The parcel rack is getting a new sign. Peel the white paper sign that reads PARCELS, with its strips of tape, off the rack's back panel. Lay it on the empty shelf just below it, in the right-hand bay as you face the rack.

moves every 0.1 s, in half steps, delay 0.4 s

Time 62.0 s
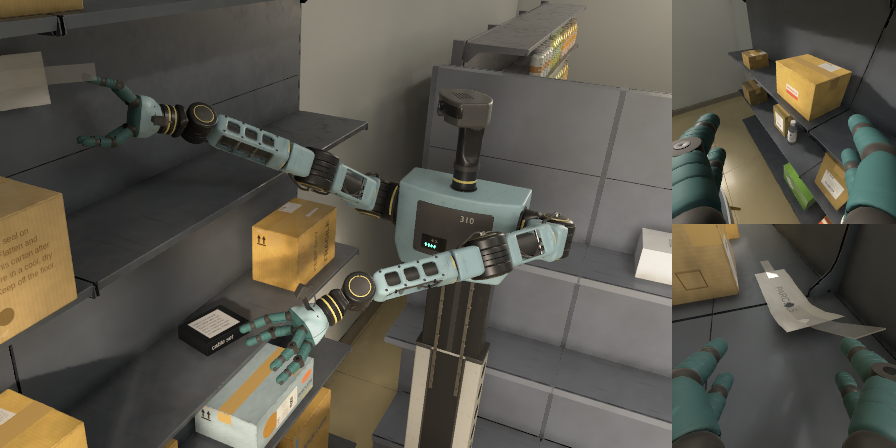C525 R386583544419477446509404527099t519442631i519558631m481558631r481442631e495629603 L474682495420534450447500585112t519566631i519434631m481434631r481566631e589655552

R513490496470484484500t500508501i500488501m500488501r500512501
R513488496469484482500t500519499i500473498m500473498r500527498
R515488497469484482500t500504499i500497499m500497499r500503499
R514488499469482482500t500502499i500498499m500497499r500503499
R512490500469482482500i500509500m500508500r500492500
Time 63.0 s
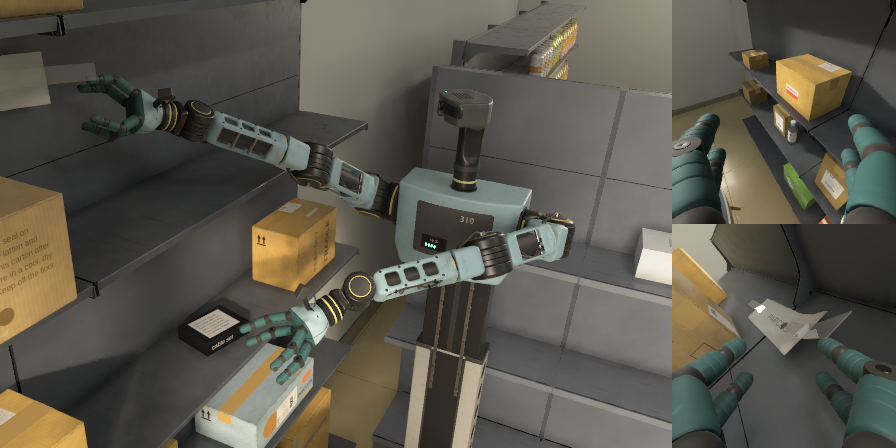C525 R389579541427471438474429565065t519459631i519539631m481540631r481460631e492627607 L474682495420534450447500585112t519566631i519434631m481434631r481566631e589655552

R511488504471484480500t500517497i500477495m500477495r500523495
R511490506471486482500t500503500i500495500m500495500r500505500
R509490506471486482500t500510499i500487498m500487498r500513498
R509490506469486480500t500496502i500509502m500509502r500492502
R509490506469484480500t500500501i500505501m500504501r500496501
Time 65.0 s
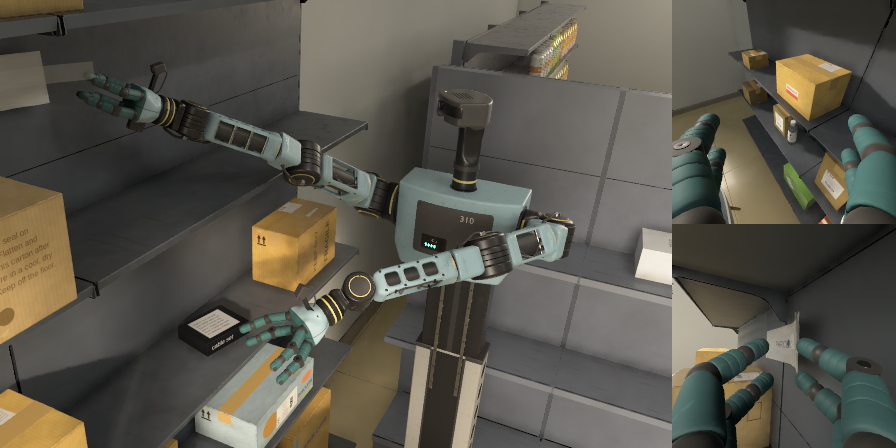C525 R389573542431460440437493577026t519478631i519520631m481520631r481480631e486628612 L474682495420534450447500585112t519566631i519434631m481434631r481566631e589655552

hold
R507500507498502500500i500499500m500499500
R506498509t500503499i500494498m500494498r500506498
R506498511498504500500t500504500i500495500m500495500r500505500
R506498511498504500500t500504500i500495500m500495500
R504498511498504500500t500503501i500497501m500497501r500503501
R504500511498504500500t500504500i500496500m500496500r500504500
R502500511498504500500t500504500i500495500m500495500r500504500
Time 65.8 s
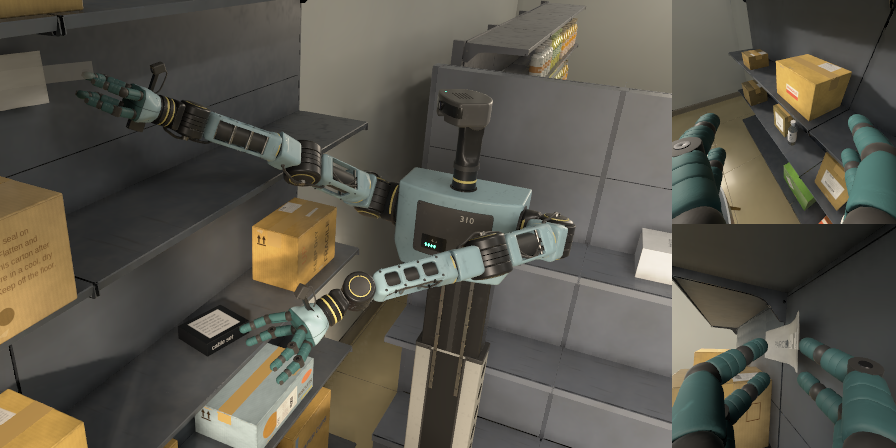C525 R389572543430460441437494578025t519479631i519520630m481520631r481480630e486628612 L474682495420534450447500585112t519566631i519434631m481434631r481566631e589655552

R502500511498504498500t500505500i500495500m500495500r500505500
R504500511498504498500t500505500i500495500m500495500r500504500
R504498509t500505500i500495500m500495500r500504500
R507498507t500505500i500495500m500495500r500505500
Rt500505500i500495500m500495500
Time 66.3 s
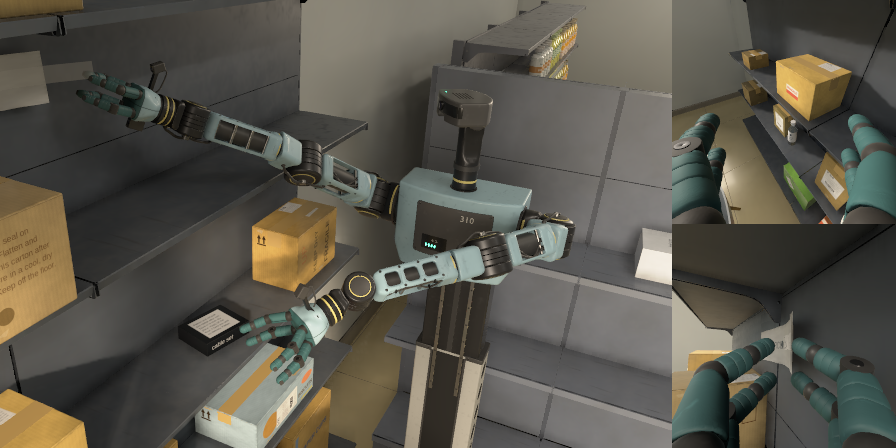C525 R388572544428460443440495580013t519485631i519514631m481513631r481485631e486628612 L474682495420534450447500585112t519566631i519434631m481434631r481566631e589655552

Rt500505500i500495500m500495500r500504500
Rt500504500r500505500
Rt500503499i500495498m500496498r500504498
Rt500507496i500488494m500489494r500511495
Rt500511493i500481489m500482489r500517490
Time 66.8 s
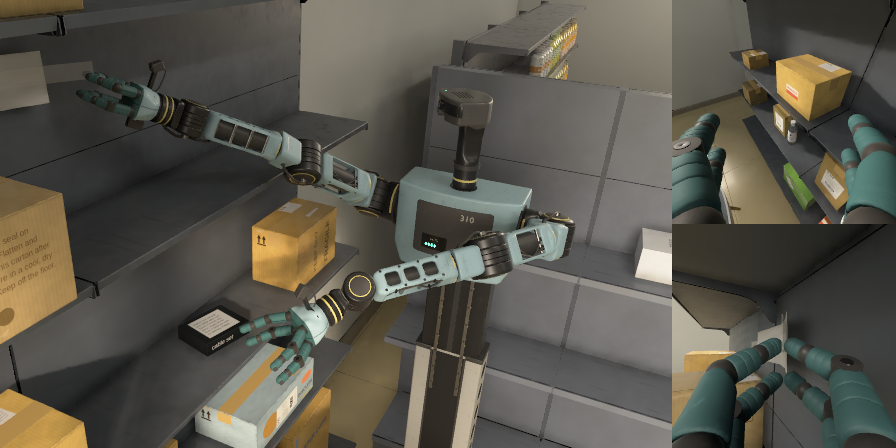C525 R387572545427460444441496580000t519492631i519507631m481507631r481491631e486628612 L474682495420534450447500585112t519566631i519434631m481434631r481566631e589655552

Rt500512493r500518490
Rt500512494i500481490m500482490r500518490
hold
hold
R509502504500502502500t500515492i500477486m500477486r500523486
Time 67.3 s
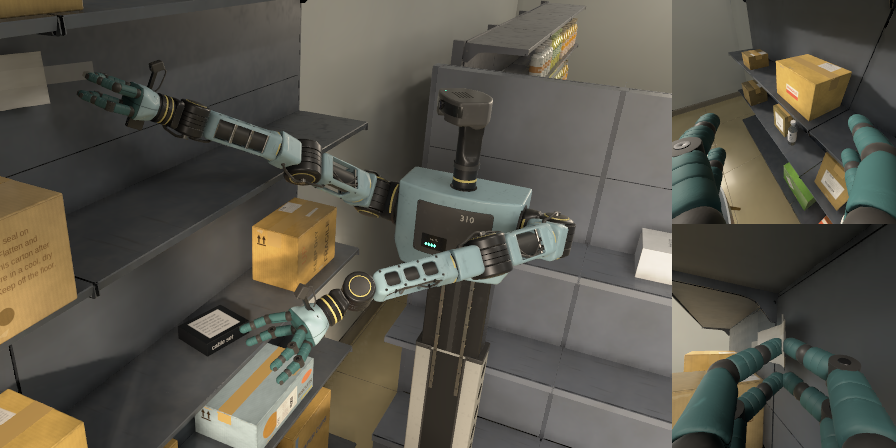C525 R387572545427460444441496580000t519494630i519506631m481504630r481494630e486628612 L474682495420534450447500585112t519566631i519434631m481434631r481566631e589655552

R512502500t500516492i500476485m500476485r500524485e503504496
R517502495500504500500e514498488
R524498492r500524485
R528498489500504500500
R531498487
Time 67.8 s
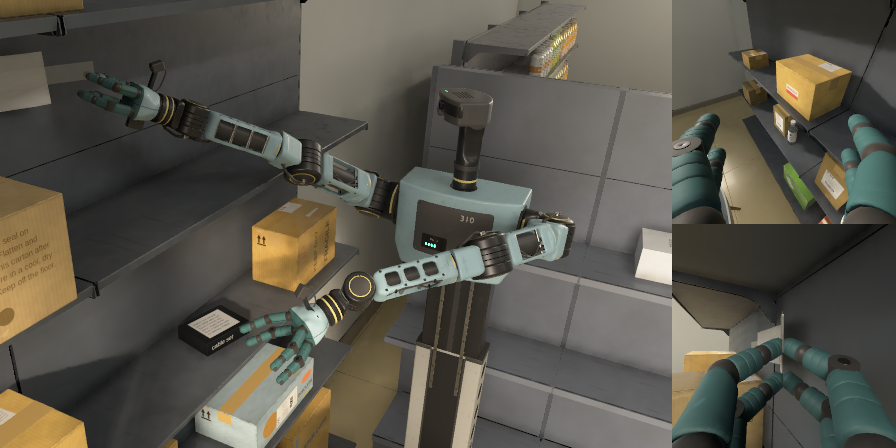C525 R387572545427460445441496581000t519494630i519505630m481504630r481494630e486628612 L474682495420534450447500585112t519566631i519434631m481434631r481566631e589655552

R534500482
R536500480
R537500478
R537500478
R532498483
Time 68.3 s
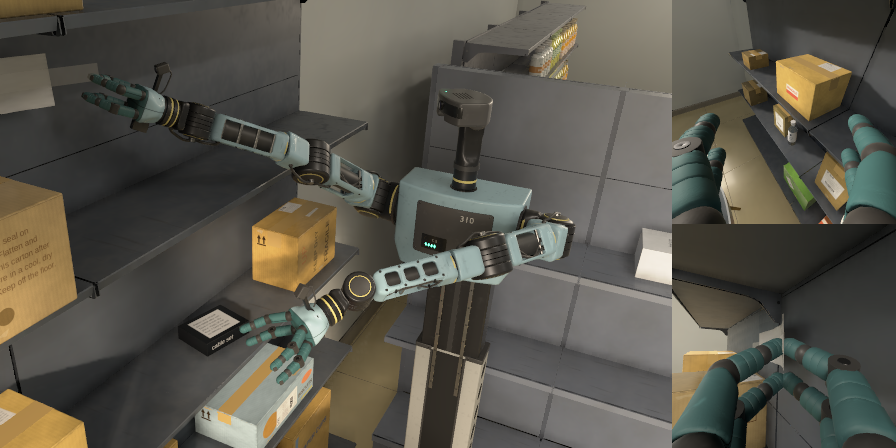C525 R390572542426460446443496582000t519495630i519505630m481504630r481494630e491626608 L474682495420534450447500585112t519566631i519434631m481434631r481566631e589655552

R524498490
R517498497
R510500500
hold
hold
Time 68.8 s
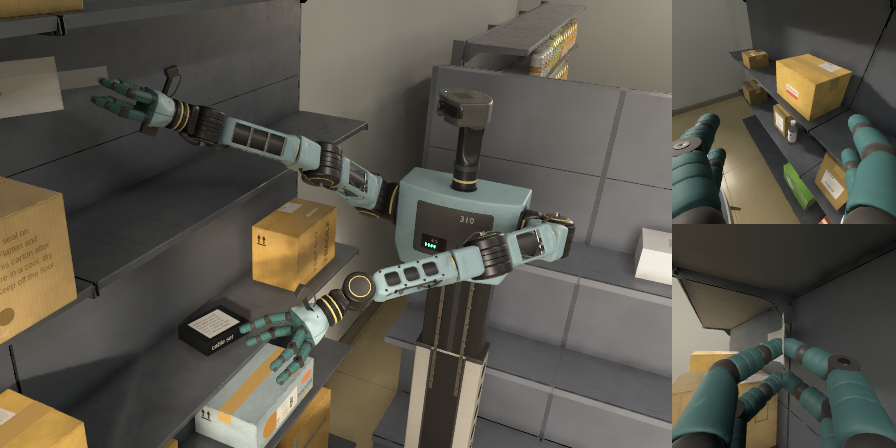C525 R396572537426460446443496582000t519495630i519505630m481504630r481494630e498625603 L474682495420534450447500585112t519566631i519434631m481434631r481566631e589655552

hold
R513498498
R520498493
R530500483500498500500
R537500476500496500500
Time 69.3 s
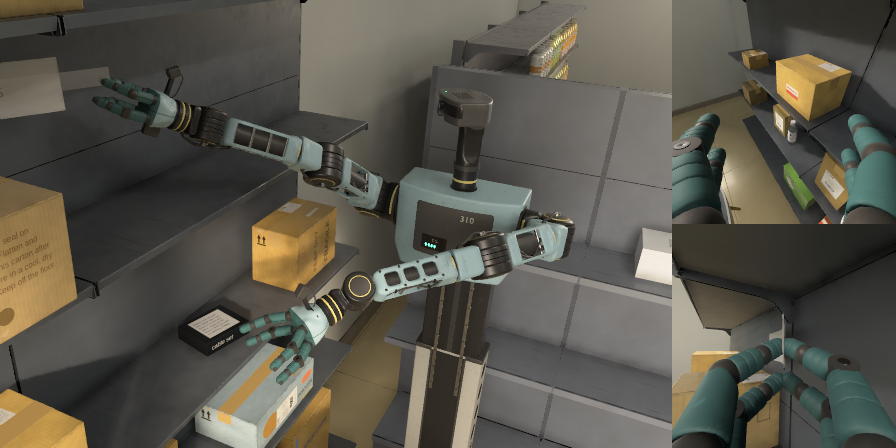C525 R397572536426460447443496582000t519495630i519505630m481504630r481494630e499625602 L474682495420534450447500585112t519566631i519434631m481434631r481566631e589655552

R542498471
R544498469500496500500
R546498470
R546500472500496500500
R546500472
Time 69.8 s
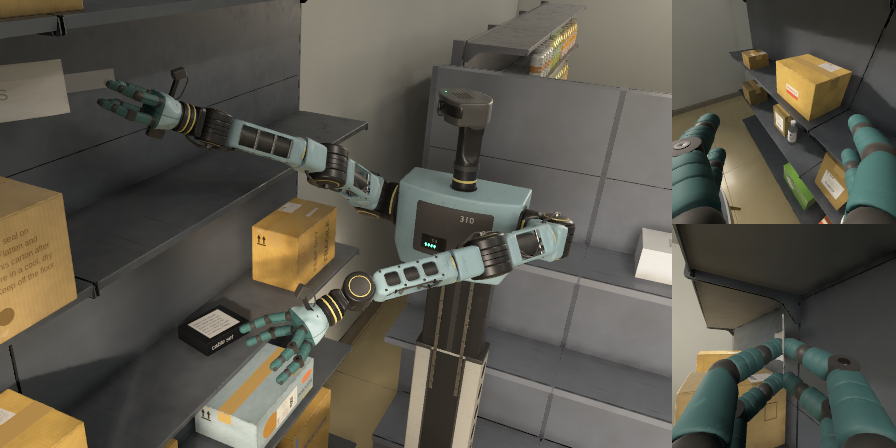C525 R401572533426460446442496581000t519495630i519505630m481504630r481494630e501625601 L474682495420534450447500585112t519566631i519434631m481434631r481566631e589655552

R544500473
R544498473500498500500i500475484
R545498474498496500500
R545498476498494502500
R546498480498490502500
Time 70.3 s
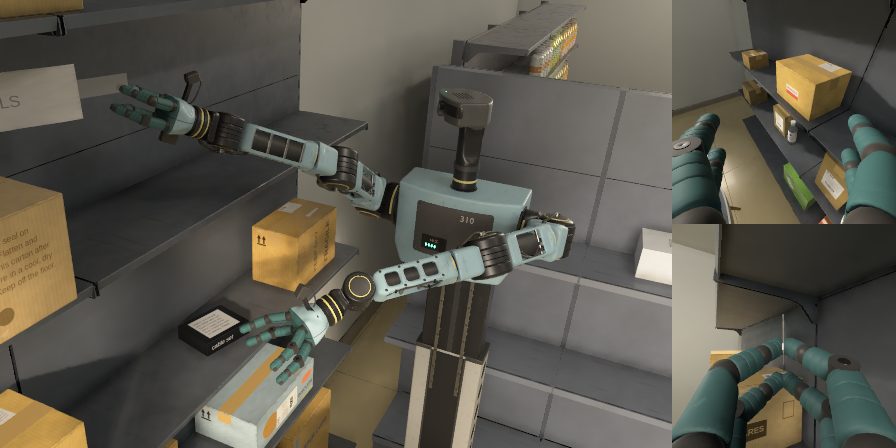C525 R409572525428460444440496580000t519495630i519505630m481504630r481494630e507625597 L474682495420534450447500585112t519566631i519434631m481434631r481566631e589655552

R545494486497484504500
R549488489495478503500e525492496
R552480493493472505500e516486501
R552472495491466506500e507488507
R552466495490462508500
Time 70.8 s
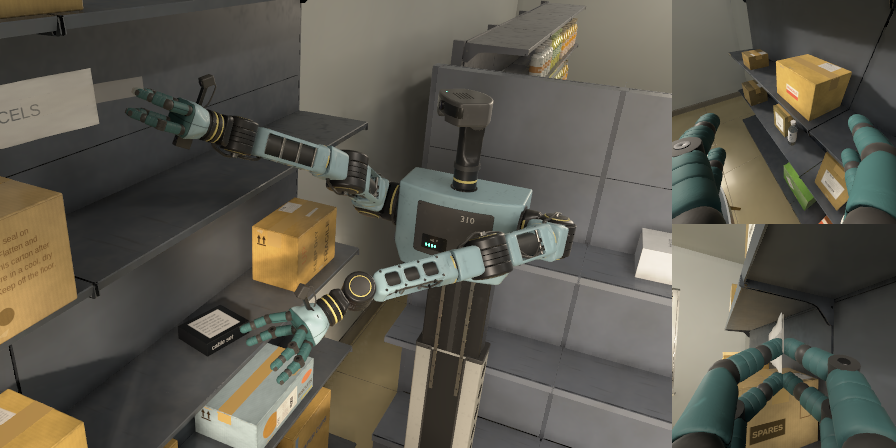C525 R418572520430459441437497577000t519495630i519505630m481504630r481494630e512626594 L474682495420534450447500585112t519566631i519434631m481434631r481566631e589655552

R546466494490462508500
R537472497493470507500
R529480497493478505500
hold
R512494500498494502500
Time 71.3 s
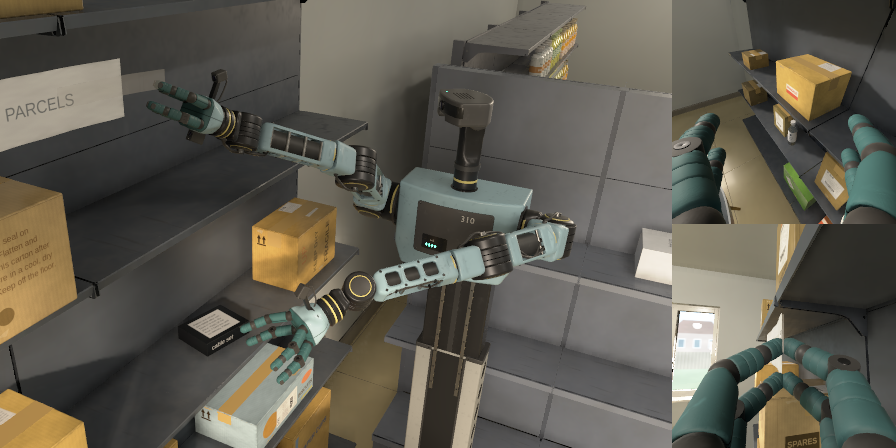C525 R428568517447453430421498561000t519495630i519505630m481504630r481494630e517624594 L474682495420534450447500585112t519566631i519434631m481434631r481566631e589655552

hold
hold
hold
hold
hold
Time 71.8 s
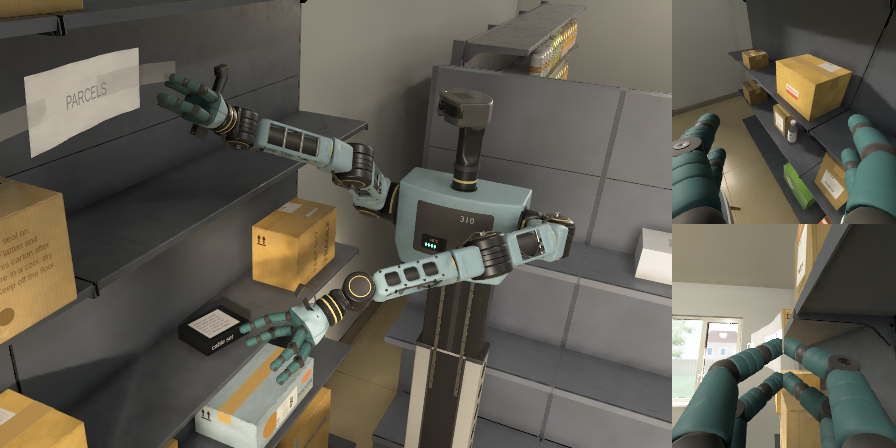C525 R432564516457449425414498551000t519495630i519505630m481504630r481494630e516623596 L474682495420534450447500585112t519566631i519434631m481434631r481566631e589655552

R507500516502498498500
R509500530505494497500
R512500557507490495500
R513500582511486494500
R515504608514482492500e533458530
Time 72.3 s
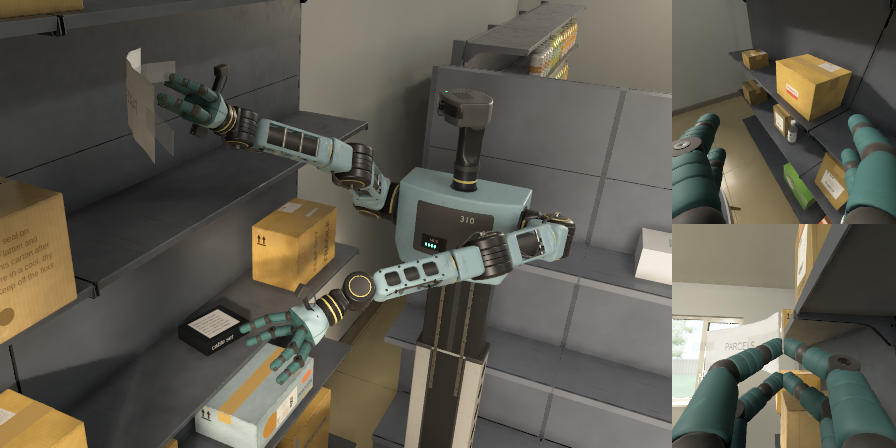C525 R432564516457449425414498551000t519495630i519505630m481504630r481494630e515623596 L474682495420534450447500585112t519566631i519434631m481434631r481566631e589655552

R514506625516478491500e525452541
R512510634518478489500
R508510636518478489500
R502512633518484491500
R497514630516488493500e485466548
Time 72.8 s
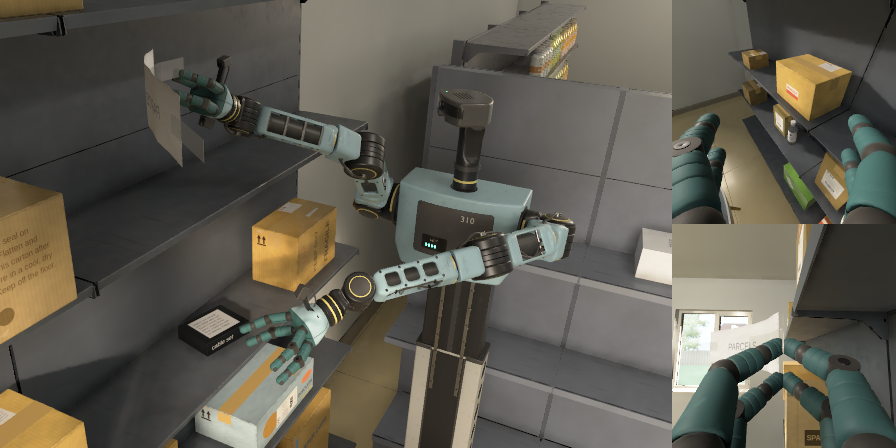C525 R433565531462456418410498543000t519495630i519505630m481504630r481494630e522617598 L474682495420534450447500585112t519566631i519434631m481434631r481566631e589655552

R489514626513492494500
R483516625511496496500
R481518625511500496500
R480522622513502496500
R481528614515504495500
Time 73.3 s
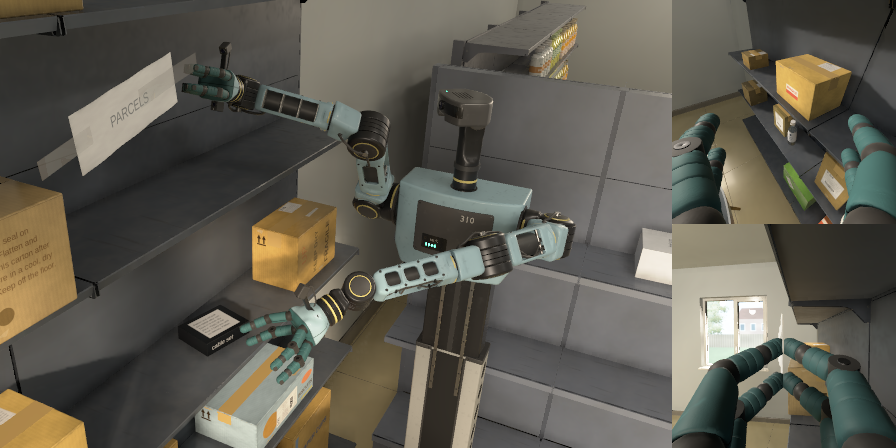C525 R434569558470469410405500531000t519495630i519505630m481504630r481494630e524608608 L474682495420534450447500585112t519566631i519434631m481434631r481566631e589656552

R483534605520504493500e470486539
R485540595524506492500
R488544587528506491500
R490544577528508491500
R492540566524506490500
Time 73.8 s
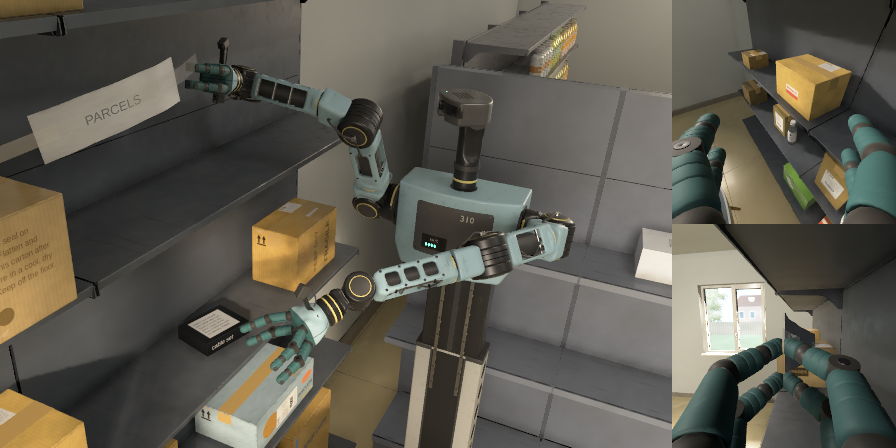C525 R429574584469478407405501532000t519495630i519505630m481504630r481494630e519604617 L474682496420534450447500585112t519566631i519434631m481434631r481566631e589656552

R495530548520506493500
R498520534513504496500
R503510519
hold
hold
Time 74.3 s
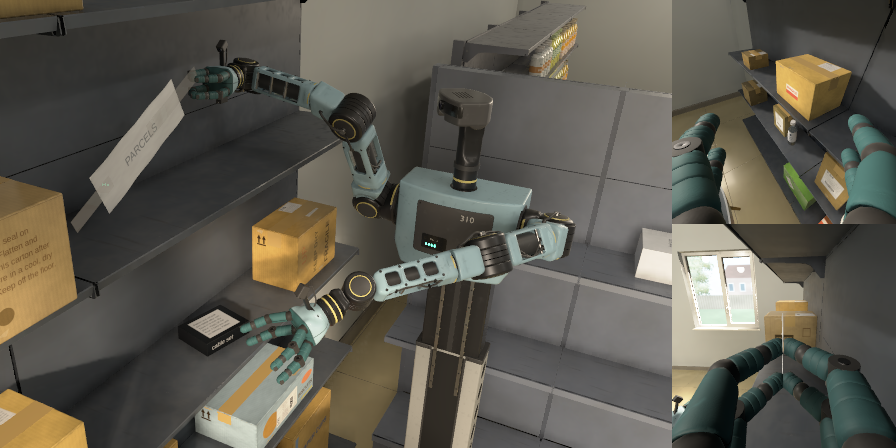C525 R425584601464498407407501536000t519495630i519505630m481504630r481494630e515602623 L474682496420534450447500585112t519566631i519434631m481434631r481566631e589655552

hold
R504498501
hold
R502498500
R502496500
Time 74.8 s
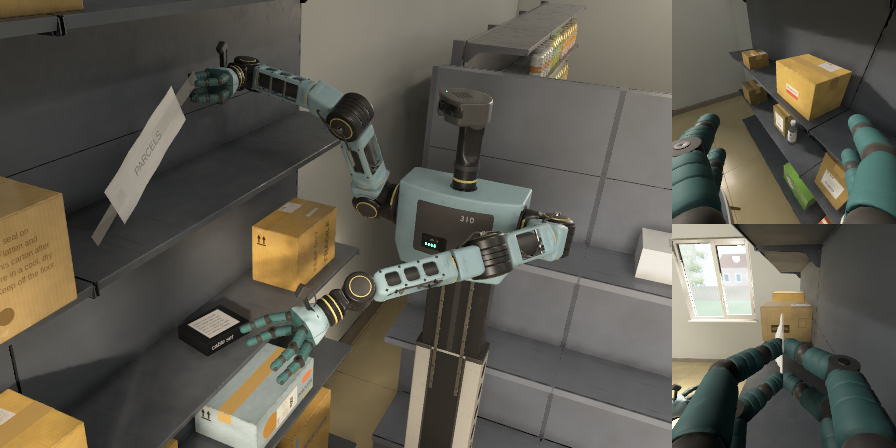C525 R425586604462502407407500538000t519495630i519505630m481504630r481494630e513602624 L474682495420534450447500585112t519566631i519434631m481434631r481566631e589655552

hold
hold
hold
hold
Re485514483
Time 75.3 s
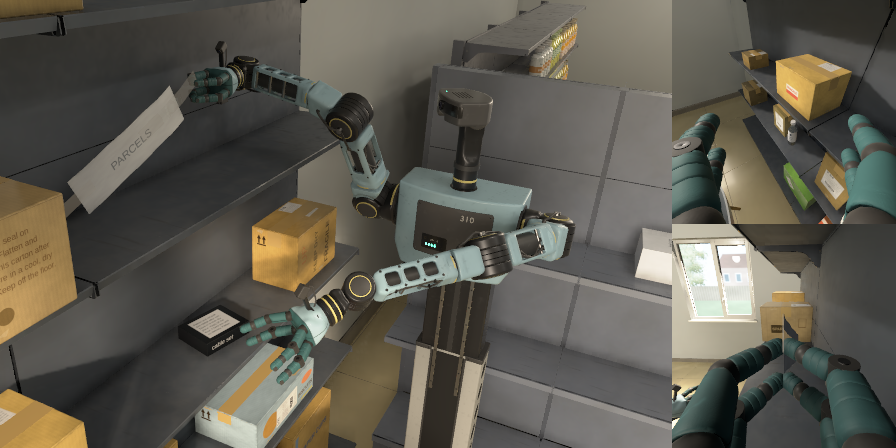C525 R424586604463502407407500537000t519495630i519505630m481504630r481494630e513602624 L474682495420534450447500585112t519566631i519434631m481434631r481566631e589655552

Re468528464
Re456542449
Re450548450
R504504499500500498500e460540462
R506508499499498496500e476526475
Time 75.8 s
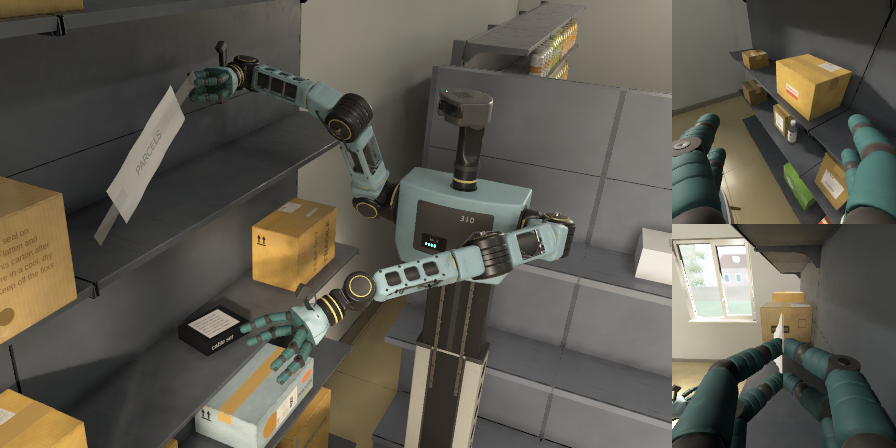C525 R424586604462502407407500538000t519495630i519505630m481504630r481494630e513603623 L474682496420534450447500585112t519566631i519434631m481434631r481566631e589656552

R508516499496500491500
R512524500492502486500
R514532499489506480500
R514534499488514475500
R513532496487522473500
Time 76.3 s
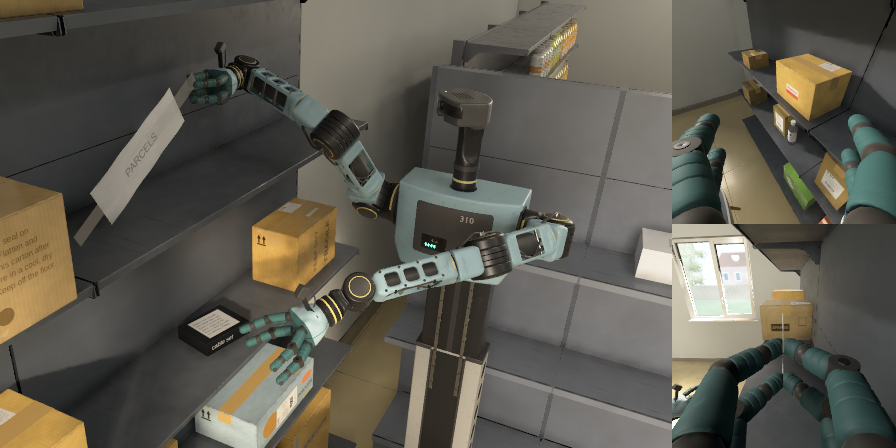C525 R424587604463503407407502538000t519495630i519505630m481504630r481494630e505610615 L474683495420534450447500585112t519566631i519434631m481434631r481566631e589656552

R513528498487530473500
R514524501487532473500
R514524503487534473500t500515492i501474483
R514524503487534471500
R514526503487534469500
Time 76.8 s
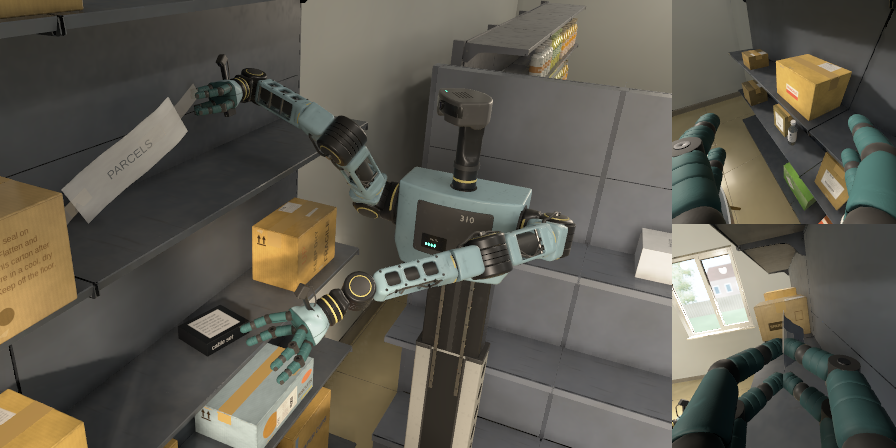C525 R426594603454502411413520545000t519495630i519505630m481504630r481494630e509612609 L474682495420534450447500585112t519566631i519434631m481434631r481566631e589655552

R512524502487534469500
R511526504488532467500e532538461
R511526504490532468500e514552458
R511526504490530466500e498562455
R511528504490530466500e489564459
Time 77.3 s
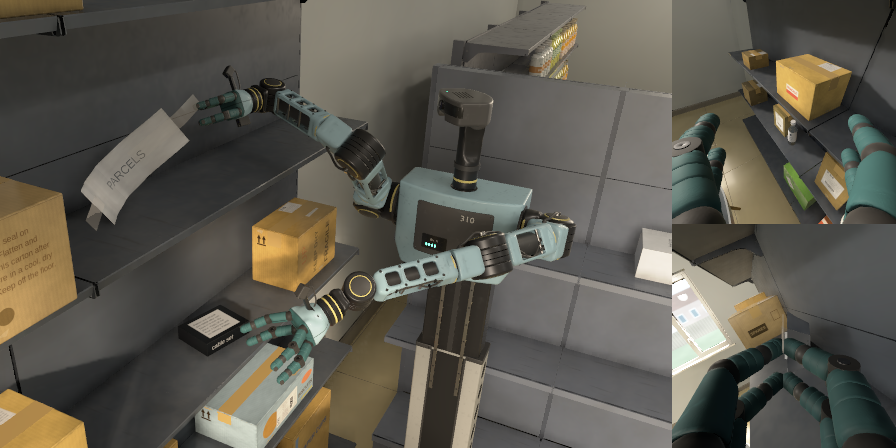C525 R427600604434505425433542561000t519495630i519505630m481504630r481494630e519617599 L474682495420534450447500585112t519566631i519434631m481434631r481566631e589655552

R510528502488528465500e482562464
R509528504488526463500e474558473
R509528506489524461500e465554479
R511528508489524459500e461546489
R509528508489522459500e470530495
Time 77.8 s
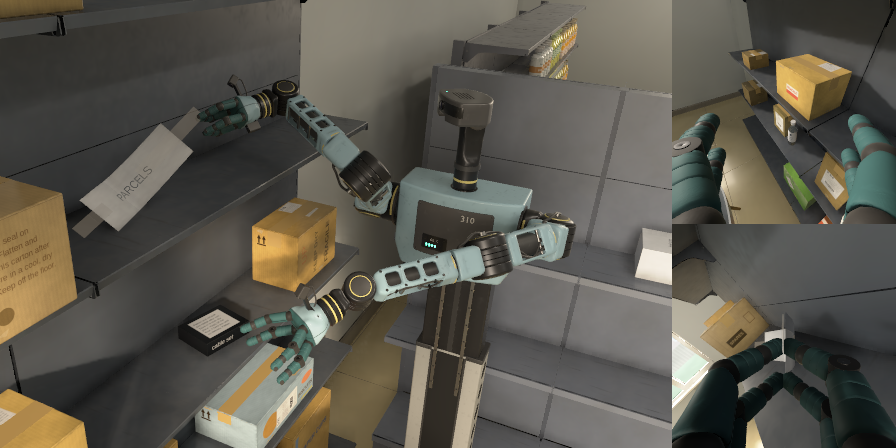C525 R429606605421518441461561570000t519495630i519505630m481504630r481494630e522627591 L474682495420534450447500585112t519566631i519434631m481434631r481566631e589656552

R509528508489520459500
R509528508489518459500
R508528510490516457500
R508530510491514458500e494480511
R508534512495510462500e496480509
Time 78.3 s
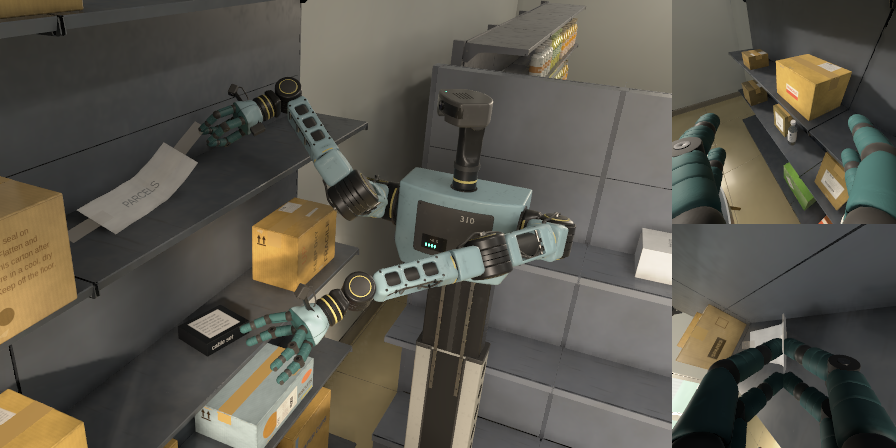C525 R430613606420537453494573568000t519495630i519505630m481504630r481494630e516637587 L474682495420534450447500585112t519566631i519434631m481434631r481566631e589656552

R508540514498508469500
R508542514502504478500
R508540514504502487500
R508534510505500493500
R509524508505500497500
